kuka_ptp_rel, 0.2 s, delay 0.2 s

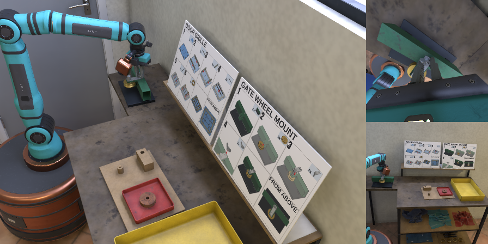R joints 16 -4 106 0 78 119, 595 -155 102, 0 0 -100, 70 -72 0, 17. Base. Camera 176 -1670 1123, 30 70 -65, 92 -39 0

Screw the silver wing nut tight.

PTP_REL {A1 0.00, A2 0.02, A3 -0.02, A4 -0.02, A5 0.01, A6 -0.19}
GRIP(51.6)
